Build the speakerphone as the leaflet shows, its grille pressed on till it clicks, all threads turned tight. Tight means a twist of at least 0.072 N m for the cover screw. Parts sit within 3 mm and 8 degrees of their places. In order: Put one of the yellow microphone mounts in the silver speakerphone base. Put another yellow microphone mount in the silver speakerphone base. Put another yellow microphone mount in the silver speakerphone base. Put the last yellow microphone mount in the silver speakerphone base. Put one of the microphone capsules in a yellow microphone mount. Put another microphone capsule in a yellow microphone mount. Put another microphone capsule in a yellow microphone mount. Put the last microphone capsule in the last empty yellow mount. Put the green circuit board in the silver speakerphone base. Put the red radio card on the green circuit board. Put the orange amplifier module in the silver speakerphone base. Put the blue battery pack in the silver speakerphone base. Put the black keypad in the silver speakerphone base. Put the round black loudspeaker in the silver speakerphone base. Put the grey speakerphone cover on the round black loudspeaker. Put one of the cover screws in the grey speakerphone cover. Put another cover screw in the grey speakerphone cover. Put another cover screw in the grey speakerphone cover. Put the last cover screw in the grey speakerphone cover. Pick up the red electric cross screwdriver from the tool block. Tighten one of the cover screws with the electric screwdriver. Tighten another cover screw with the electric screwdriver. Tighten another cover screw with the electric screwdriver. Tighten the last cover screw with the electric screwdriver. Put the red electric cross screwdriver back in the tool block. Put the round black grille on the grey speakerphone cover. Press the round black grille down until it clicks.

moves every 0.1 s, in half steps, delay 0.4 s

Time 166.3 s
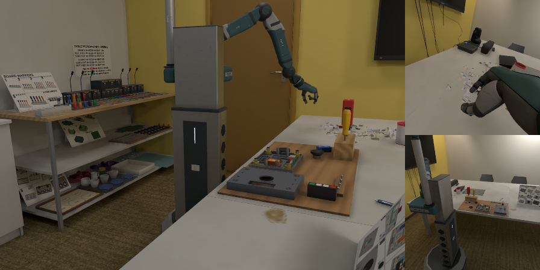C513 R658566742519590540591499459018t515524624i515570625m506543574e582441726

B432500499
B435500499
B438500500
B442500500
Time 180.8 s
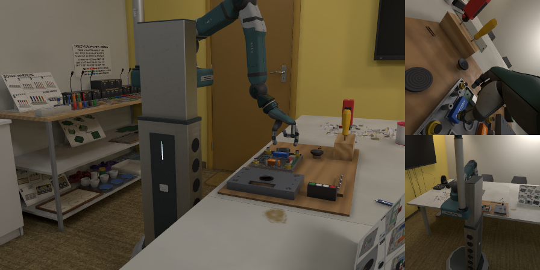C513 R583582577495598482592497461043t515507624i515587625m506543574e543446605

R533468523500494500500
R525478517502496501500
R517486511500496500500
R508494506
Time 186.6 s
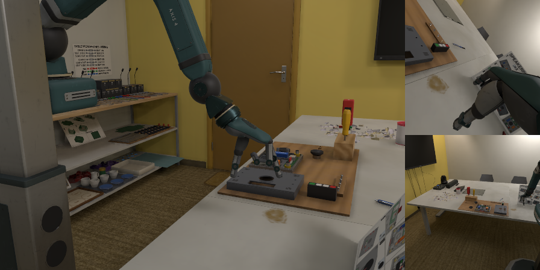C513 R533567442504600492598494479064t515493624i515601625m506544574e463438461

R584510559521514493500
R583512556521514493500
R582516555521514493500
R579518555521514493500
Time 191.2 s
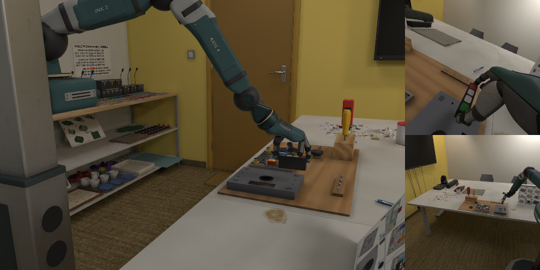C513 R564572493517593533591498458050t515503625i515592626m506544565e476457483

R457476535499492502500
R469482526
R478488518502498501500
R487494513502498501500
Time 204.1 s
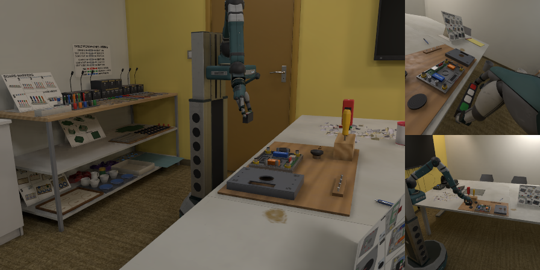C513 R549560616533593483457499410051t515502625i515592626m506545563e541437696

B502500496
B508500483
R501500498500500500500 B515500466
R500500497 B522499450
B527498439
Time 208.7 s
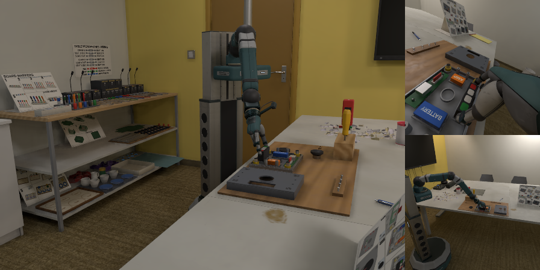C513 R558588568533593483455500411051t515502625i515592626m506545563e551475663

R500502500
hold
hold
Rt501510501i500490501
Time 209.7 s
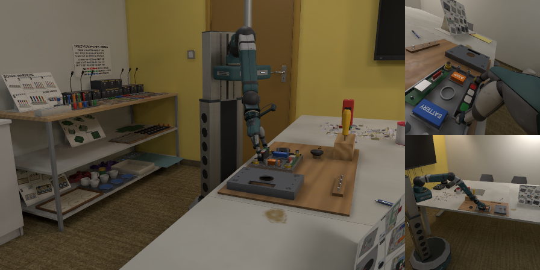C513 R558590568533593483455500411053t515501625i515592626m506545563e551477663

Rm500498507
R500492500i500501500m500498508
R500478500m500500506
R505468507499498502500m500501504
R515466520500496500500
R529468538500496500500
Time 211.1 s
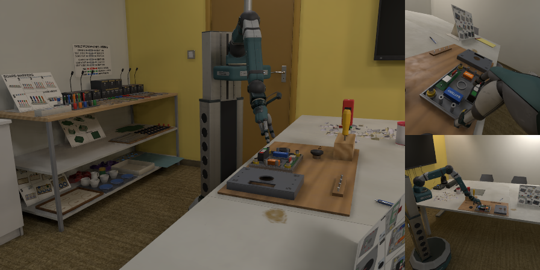C513 R570579585534593485462500408060t515496625i515598626m506543574e557457667

R565484582500484500500
R563484581500484500500
R565486582503484500500
R565486582503482500500
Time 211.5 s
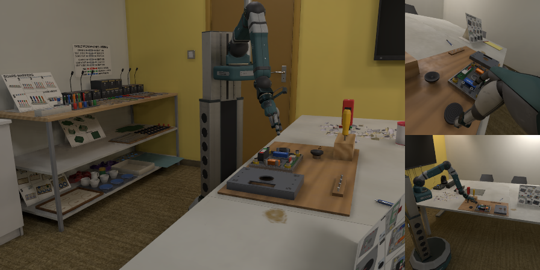C513 R583576603535593489471499404060t515496625i515598626m506543574e564447672

R565486582500482500500
R565486582500480500500
R562486583501480498500
R559486577501480498500
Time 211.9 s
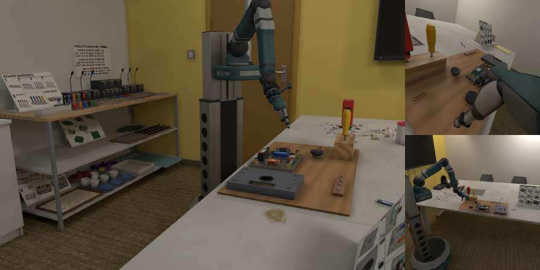C513 R596572622536593493482500402060t515496625i515598626m506543574e572440678

R555486569501482498500
R548488559501484498500
R538492548502486501500
R530494536502490501500
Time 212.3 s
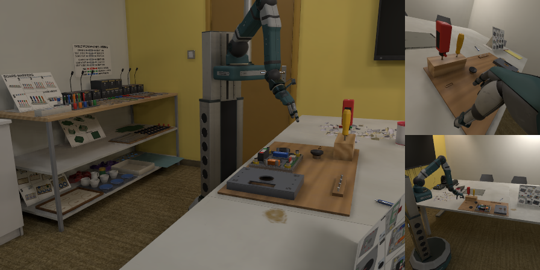C513 R609569640537593498497499400060t515496625i515598626m506543574e580435685

R521496525501494498500
R513498516501496498500
R507498508500498500500
R503500502
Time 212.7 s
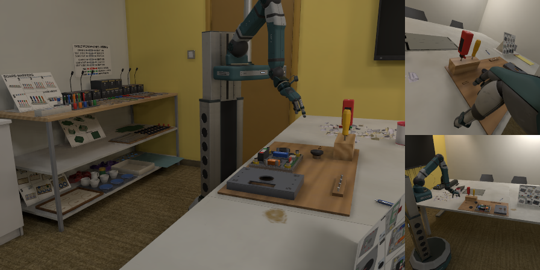C513 R618567653536593503509500400060t515496625i515598626m506543574e586432691

hold
hold
B499500496
B495500487
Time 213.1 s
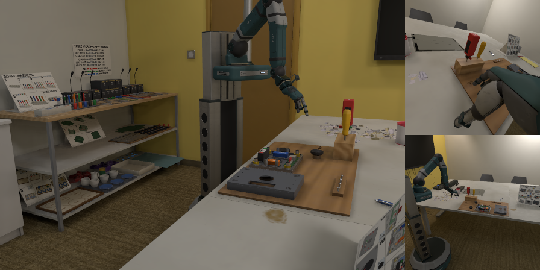C513 R621566656537593505512500401060t515496625i515598626m506543574e588431693

B489500472
R497498500 B484501455
B480501440
R498500499 B476502430
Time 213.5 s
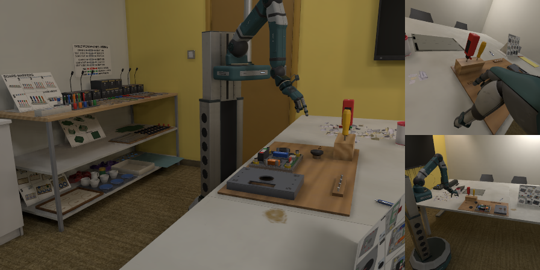C513 R621566656537593504512500401060t515496625i515598626m506543574e588431693

B473502422
R497498500 B471503418
B471503417
B472503421
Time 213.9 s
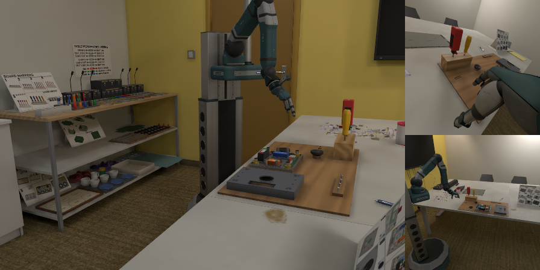C513 R603566654537593500500500400060t515496625i515598626m506543574e577431694

B475503429
B478503438
R500502500 B482502451
B487502467
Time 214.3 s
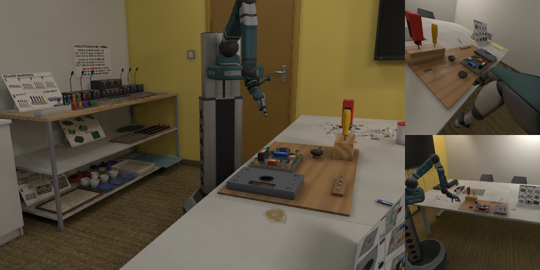C513 R572566654536593492478500403060t515496625i515598626m506543574e556431699

R503500500 B493502483
B499502493
R501500498 B507502490
B516501478
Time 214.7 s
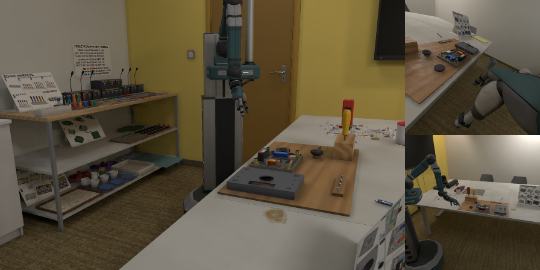C513 R550566659534593486462500408060t515496625i515598626m506543574e540431706

B524501464
B531500453
R498502499 B537500442
B542499434
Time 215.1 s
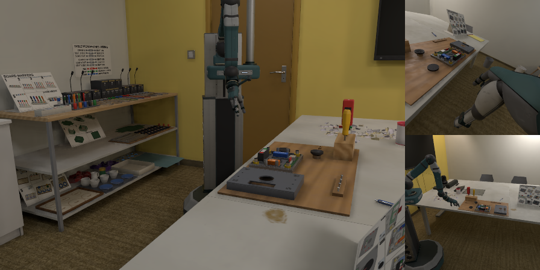C513 R545566657533593484458500409060t515496625i515598626m506543574e537431706

B547498426
R497500500 B549498422
B550497421
B550497420
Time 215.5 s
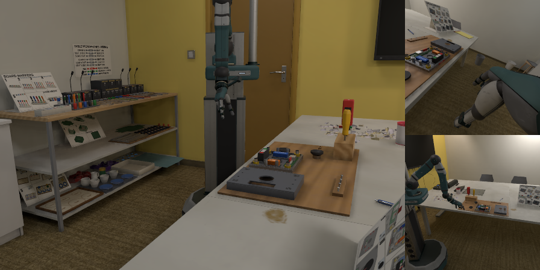C513 R526566643531593480445500416060t515496625i515598626m506543574e526431694

B548497423
B545497428
B541497435
B535498444
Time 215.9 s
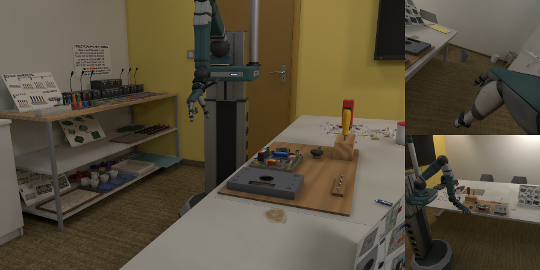C513 R491566627525593473428500431060t515496625i515598626m506543574e504431677

B528498455
R502498501 B521499467
B513499480
R503498500
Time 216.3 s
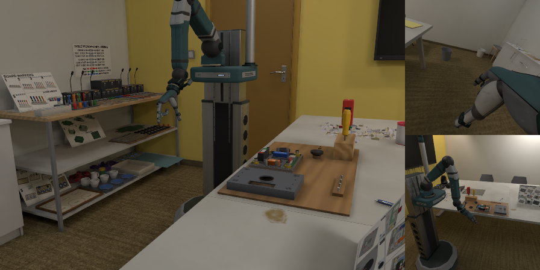C513 R459566619520593469415500447060t515496625i515598626m506543574e480431666

hold
hold
hold
hold
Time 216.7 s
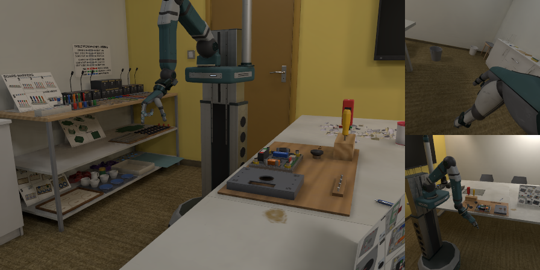C513 R444566619517593467411500455060t515496625i515598626m506543574e468431662

hold
B500500500
Rt500499500i501501500m500500502
Rt500498500i503503500m499501514
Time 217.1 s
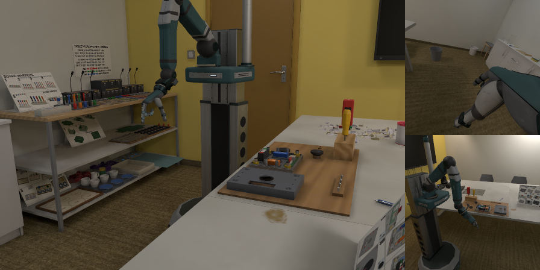C513 R445566619517593467411500454060t515496625i515598626m506543574e468431662

Rt500495499i506506499m498512534
Rt501494499i507506499m499542546
Rt501494499i506505499m501555536
Rm502550516
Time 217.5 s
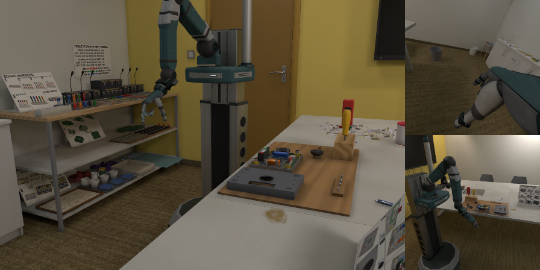C513 R445566619517593467411500454060t515495625i516598626m506543575e468431662

Rm502528502
Rt500499500
Rm500504500
hold
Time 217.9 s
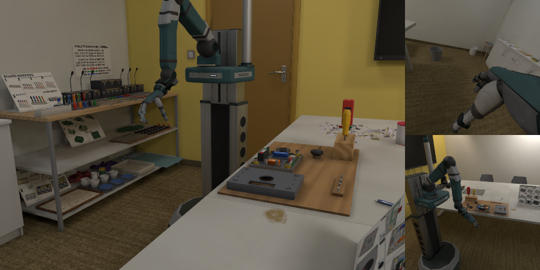C513 R445566619517593467411500454093t515489623i523606624m505587625e468431662

R508500499500498500500t500512501i500488501m500488500
R525502497502492501500m500488500
R548506494503484502500t500515501i500488500m500489500
R571508490505476504500t499512500i500490499m500488500
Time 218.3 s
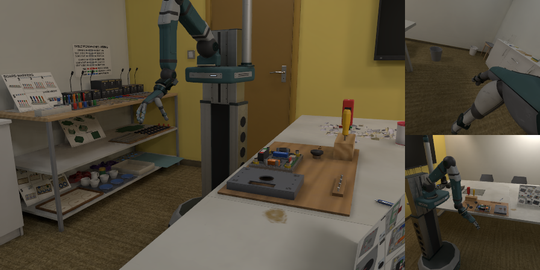C513 R445566619517593467411500454096t516488623i524605624m507606625e468431662

R590510487503470505500t500503500i499500500m500498500
R598512486505466507500t500509500i500496500m500494499
R601512486506466505500t500501500i500498500m500499500
R601512483505466504500t500509500i500493500m500495500
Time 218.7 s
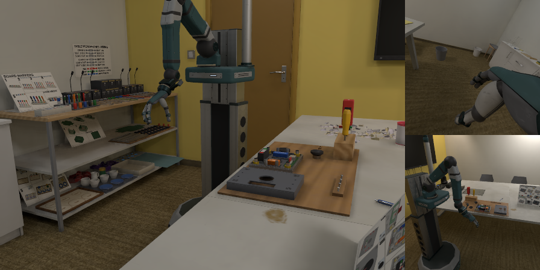C513 R453567618518594470415500447076t515502624i524591626m506594625e470431661

R599512479503464505500t500501500i500497500
R597510477503464505500t500506500i500497500m500497500
R598510476503464505500t500498500i501500500
R598512473502464507500
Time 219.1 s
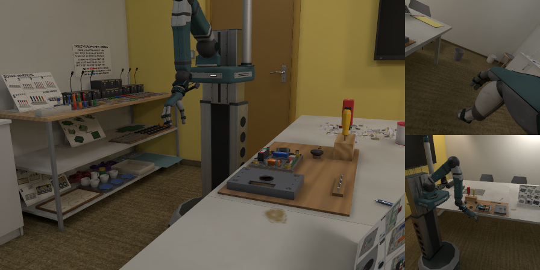C513 R473569616520596479431499427064t515509624i524587625m506588625e480432654

R598512470502464507500i500501500
R600510470502464507500
R602510468501466506500
R605510468501466506500
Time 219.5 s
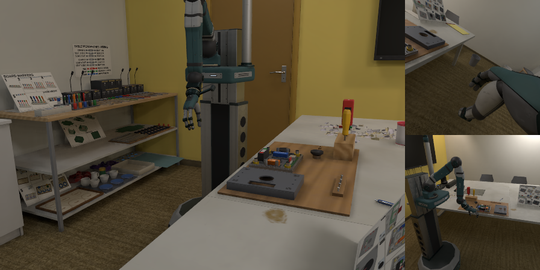C513 R494572611519597488454498411057t515512625i524584625m506584625e493434649

R606510466501466506500
R605510464501468506500
R604510465501468506500
R604508465501470506500
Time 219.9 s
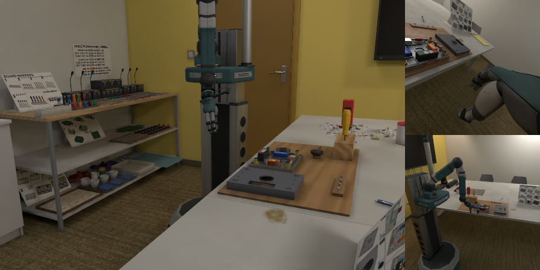C513 R515575605517598494479497402060t515510625i524584625m506584625e506436645

R606508466501472506500
R606508469499472504500
R605508471499474504500
R606508472499476504500
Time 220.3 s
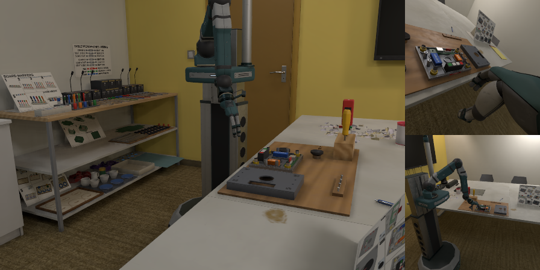C513 R537577597512599498505498400060t515510625i524584625m506584625e520439644

R607506475499476504500
R607506478498476503500
R606506479498478503500
R606506479498480503500
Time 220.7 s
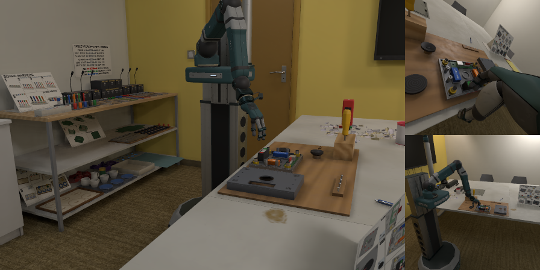C513 R559579590508600501525499403060t515510625i524585625m506584625e532444645

R604506478498480503500
R603506480498480503500
R599508481498482503500
R589508484499486502500
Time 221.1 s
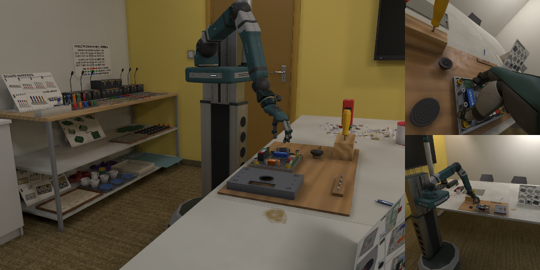C513 R582581585504600501542499409060t515510625i524585625m506584625e543450646

R574510487499488502500
R557514489499490502500
R540516491497494500500
R521516496498496499500
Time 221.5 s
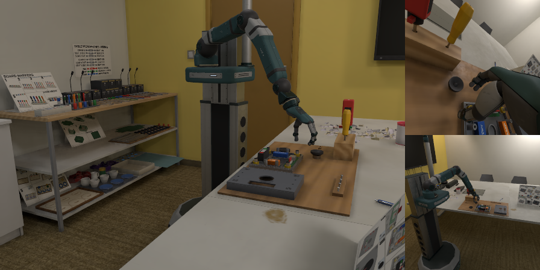C513 R604583580501600501555500416060t515510625i524585625m506584625e552460647

R508512499
hold
R502500501
hold
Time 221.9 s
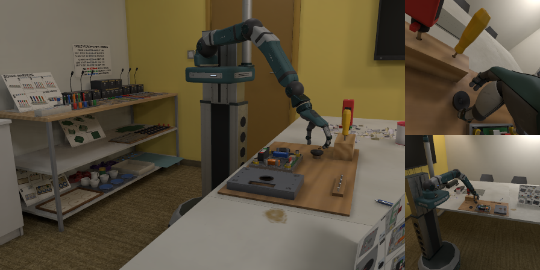C513 R615586577500600500560500420060t515510625i524585625m506584625e557470648

hold
R494508501500500500500
R493518502
R496522502
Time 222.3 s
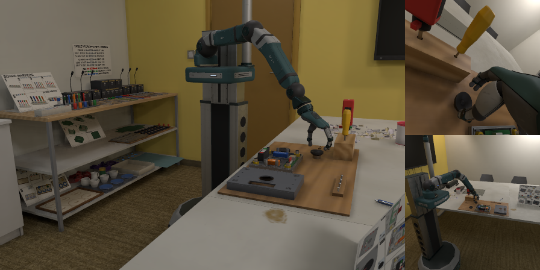C513 R616587578500600500560500420060t515510625i524585625m506584625e558472648

R498522499
R498516499
R500512500
hold
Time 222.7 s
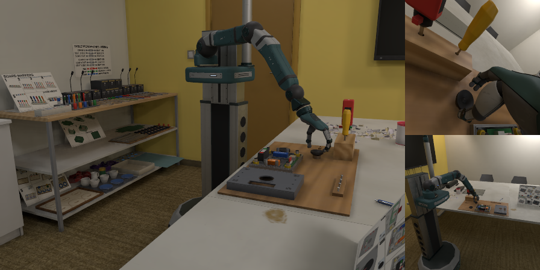C513 R615590578500600500560500420060t515510625i524585625m506584625e558473647

hold
hold
hold
Rt500505500i500495500m500495500
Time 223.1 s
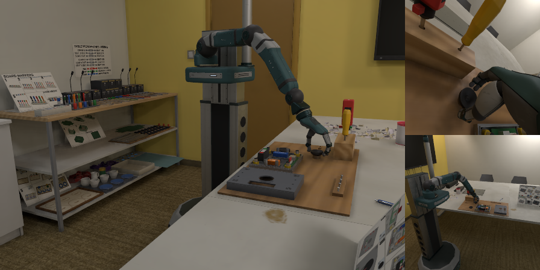C513 R615593578500600500560500420060t515510625i524585625m506584625e558476647

hold
Ri500495500m500495500
Rt500504500i500495500m500495500
Rt500504500i500495500m500495500
Rt500499500i500495500m500495500
Ri500495500m500498500
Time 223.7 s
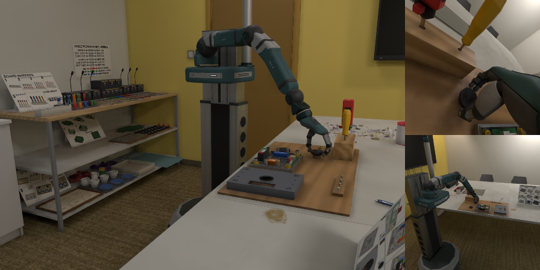C513 R615593578500600500560500420053t515513625i524581625m506581625e558476647

Rt500506499i500497499m500497499
R499500502t501520497i499493499m500493498
Rt502532493i499489498m500487496
R500490500t503532491i498486497m499486495
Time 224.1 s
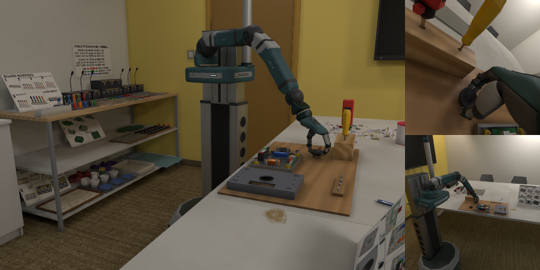C513 R615593578500600500560500420046t515515625i524576625m506576625e558476647

R498478499t503532491i498484496m499484495
R488464496500502500500i498483496m499483495
R472452490500506500500
R451452481500508500500
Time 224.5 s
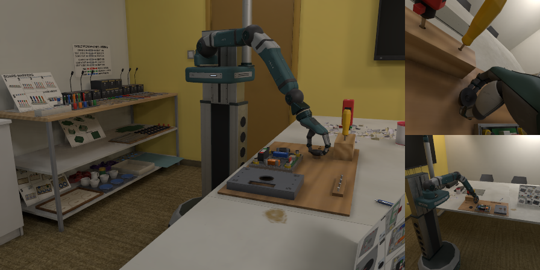C513 R615593578500600500560500420043t515517624i524575625m506575625e558476647

R430462472500512500500
R417476470500514500500
R411488468502516501500
R408496465502516501500
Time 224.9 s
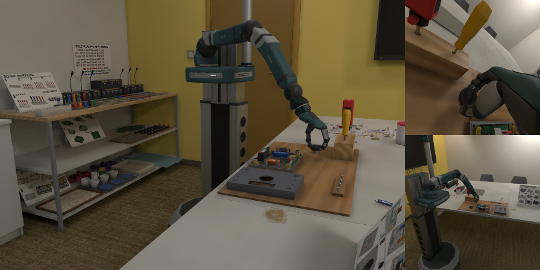C513 R612586577500600500559500419042t515517624i524575625m506574625e556469647

R408502465500516500500
R415506468500514500500
R426510472500512500500
R441518478500510500500
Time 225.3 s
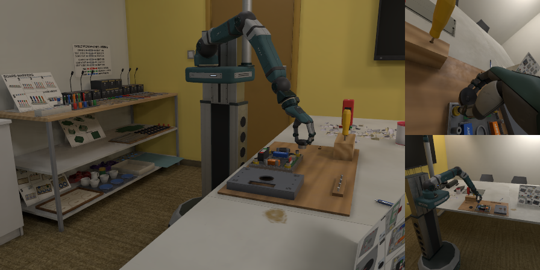C513 R595580570500600500550500413042t516517624i524575625m506574625e548462644

R458524485500508500500
R475526490
R488522496
R494512498
